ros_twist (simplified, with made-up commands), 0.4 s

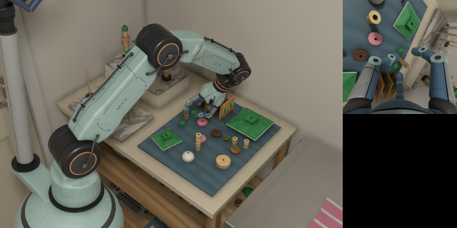R 474 -13 114, -29 41 -86, 7 91 41, 55, tips 0 -10 146, 32 19 147, -52 30 147. Base. Camera -419 -787 1180, 52 53 -67, 71 -70 0

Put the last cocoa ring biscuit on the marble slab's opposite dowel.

twist: {linear: {x: 0.063, y: -0.146, z: -0.104}, angular: {x: 0.03, y: 0.07, z: -0.32}}
gripper: {position: 0.055}
thumb: {thumb_x: 0.000, thumb_y: 0.000, thumb_z: 0.000}
index: {index_x: 0.000, index_y: 0.000, index_z: 0.000}
middle: {middle_x: 0.000, middle_y: 0.000, middle_z: 0.000}
cmd_vel: {linear: {x: 0.000, y: 0.000}, angular: {z: 0.000}}
